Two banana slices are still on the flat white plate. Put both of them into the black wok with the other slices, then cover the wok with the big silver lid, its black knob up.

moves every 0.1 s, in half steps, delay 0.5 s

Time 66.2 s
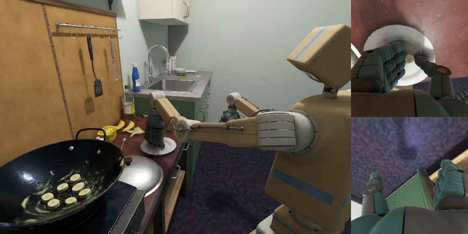C522 R596658561500600499415500448157t500404681i543593684m514593684r486593684l457593684e646614499 L473641506500600499540501592028t500529680i543475683m514475683r486475683l457475683e515589435

L503502497t500497500i500502500m500502500r500502500l500502500
L505504496t500495500i500504500m500504500r500504500l500504500
Li500504500m500504500r500504500l500504500
L502502493500500500500t500495500i500504500m500504500r500504500l500504500
Lt500495500i500504500m500504500r500504500l500504500
Lt500499500i500499500m500499500r500499500l500499500
Lt500495499i500501500m500501500r500501500l500501500
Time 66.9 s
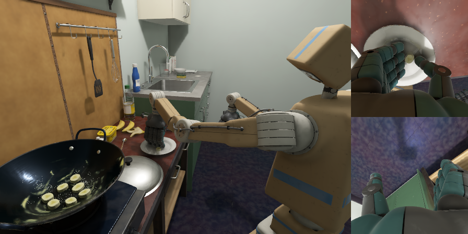C522 R596658561500600499415500448157t500404681i543593684m514593684r486593684l457593684e646614499 L473641506500600500540500592026t500528680i543476683m514476683r486476683l457476683e515589435

Lt500490497i500504499m500504499r500504499l500504499
Lt500487495i500506498m500506498r500506498l500506498
L503502492
hold
Lt500491497i500504499m500504499r500504499l500504499
hold
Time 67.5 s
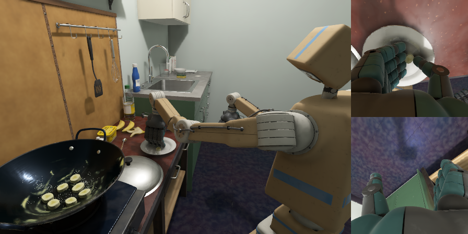C522 R596658561500600499415500448157t500404681i543593684m514593684r486593684l457593684e646614499 L473641506500600500540500591018t500523680i543480683m514480683r486480683l457480683e515590435

hold
Lt500493498i500503499m500503499r500503499l500503499
Lt500494498
Li500502500m500502500r500502500l500502500
Lt500495499
L504492494
L502480495
L502462495i500503499m500503499r500503499
L503450497l500503499
L503464497
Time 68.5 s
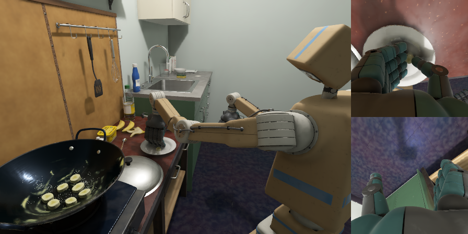C522 R596658561500600499415500448157t500404681i543593684m514593684r486593684l457593684e646614499 L473641506500600500540500591012t500519679i543482683m514482683r486482683l457482683e515590435

hold
hold
hold
hold
hold
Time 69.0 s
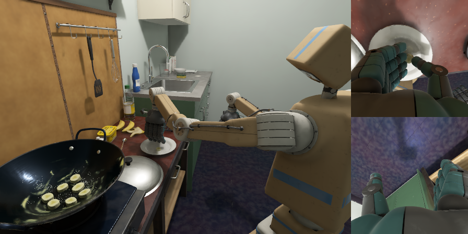C522 R596658561500600499415500448157t500404681i543593684m514593684r486593684l457593684e646614499 L473634506500600500540500591011t500519679i543482683m514482683r486482683l457482683e514587435

L504494494
L506492493
hold
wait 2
R501492497 L503492497
R501482497e493478503 L502482495e505472509
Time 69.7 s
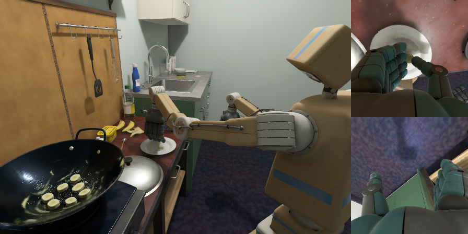C522 R596658561500600499415500448157t500404681i543593684m514593684r486593684l457593684e646614499 L473633505500600500540500591011t500519679i543482683m514482683r486482683l457482683e514587435

R502468499e493460503 L502468495e507454508
R502458499e492448501 L505454496e510438509
R503450497e492444501 L505448496e511432511
R501448497e493444503 L505448496e508432510
R501456497e492448501 L503458497e510438509
R501464497e492450501 L503466497e510442509
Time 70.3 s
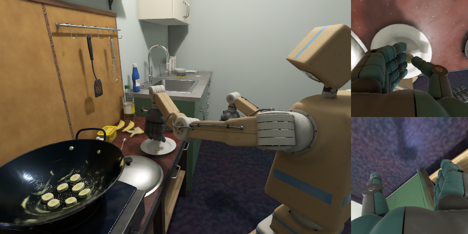C522 R595655561500600499415500448157t500404681i543593684m514593684r486593684l457593684e646611499 L473631505500600500540500592011t500519679i543482683m514482683r486482683l457482683e514584435

R502466499e491450499 L504464494e509442507
R502460499e492448501 L504458494501500502500e509438507
R501460497e494448500 L505458496e510436509
R503460497e492448501 L505458496e510432509
R503460497e492446501 L504458494e508432510
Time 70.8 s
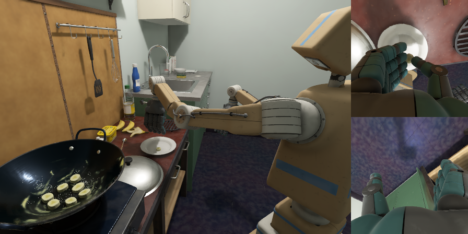C522 R596643561500600499415500448157t500404681i543593684m514593684r486593684l457593684e646599499 L473619505500600500540500592010t500519679i543483683m514483683r486483683l457483683e515570435

R501456497e492444501 L504458494e508430510
R501456497e492444501 L504456494e509428512
R503458497e492444501 L506458493e509428512
R503458497e492444501 L507456495e511426511
R501458497e490442502 L506458493500500500500e509426512
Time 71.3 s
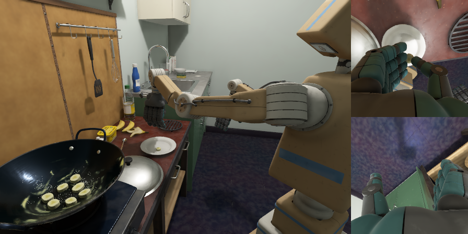C522 R596633561500600499415500448157t500404681i543593684m514593684r486593684l457593684e646587498 L473608505499600500540501591010t500518679i543483683m514483683r486483683l457483683e516557435

R501462497e490444502 L506462493e509428512
R501472497e492450501 L505472492e511436511
R503486497 L505484492
Lt500495498
hold
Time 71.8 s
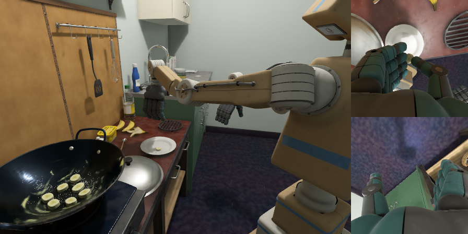C522 R596622561500600499415500448157t500404681i543593684m514593684r486593684l457593684e646574497 L473597505499600500540501592010t500518679i543483683m514483683r486483683l457483683e517543435

hold
R501492497 Lt500496499
hold
Li500502500m500502500r500502500l500502500
Lt500505503i500498501m500498501r500498501l500498501
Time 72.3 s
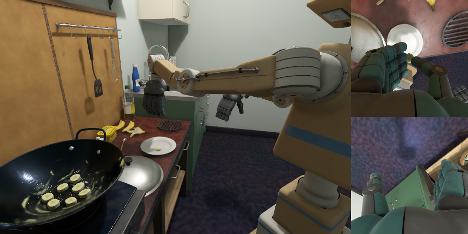C522 R596618561501600499415500448157t500404681i543593684m514593684r486593684l457593684e646569496 L473594505500600499540501591009t500518679i543483683m514483683r486483683l457483683e518538435

Lt500501503i500502501m500502501r500502501l500502501
Li500503501m500503501r500503501l500503501
Lt500497501
Lt500496500i500505500m500505500r500505500l500505500
L496492484502494499500t500495500i500505500m500505500r500505500l500505500
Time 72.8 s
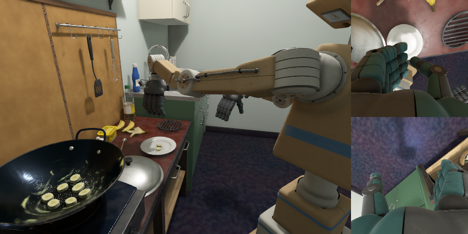C522 R596618561500600499415500448157t500404681i543593684m514593684r486593684l457593684e646569496 L473593505500600499540501591004t500514678i543485682m514485682r486485682l457485682e518538435

L483486472505488496500t500499500i500501500m500501500r500501500l500501500
L486488475503490497500t500496498i500501499m500501499r500501499l500501499
L499494485502496499500t500493497i500502499m500502499r500502499l500502499
Lt500492497i500504499m500504499r500504499l500504499
L507496495i500503499m500503499r500503499l500503499
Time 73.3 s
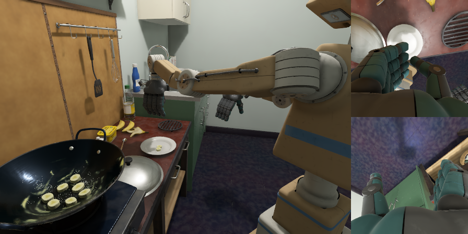C522 R596618561500600499415500448157t500404681i543593684m514593684r486593684l457593684e646569496 L473593505500600500540501592000t500514680i543489683m514489683r486489683l457489683e517539434

Lt500498500i500501500m500501500r500501500l500501500
Lt500501500i500499500m500499500r500499500l500499500
R503496497 L506498493500502500500t500501500
L506504493500510500500t500507501i500494501m500494501r500494501l500494501
L505512492501518502500t500515501i500487501m500492500r500492500l500487501
